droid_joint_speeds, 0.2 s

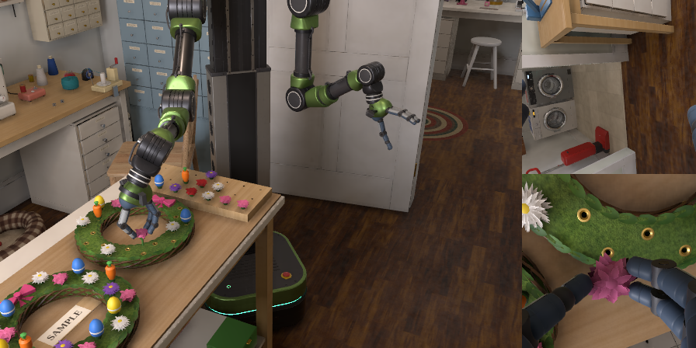R joints 19 41 57 -29 -71 -131, 698 -487 978, 0 1 -100, -42 91 1, 28, tips 0 -22 145, 12 23 147, -12 23 146. L joints 30 -8 132 0 -108 0, 459 437 1048, 71 41 -56, -49 -28 -83, 126, tips 0 75 145, 12 -74 147, -12 -74 147. Torso joints 706. Base. Camera 1951 -511 1795, -85 25 -47, 28 96 0

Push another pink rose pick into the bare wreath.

[0.00, 0.00, -0.01, 0.00, 0.00, 0.00, 0.90, 0.000, 0.000, 0.000, 0.000, 0.000, 0.000, 0.000, 0.000, 0.000, 0.00, 0.00, 0.00, 0.00, 0.00, 0.00, 0.00, 0.000, 0.000, 0.000, 0.000, 0.000, 0.000, 0.000, 0.000, 0.000, 0.000, 0.000, 0.000, 0.00]
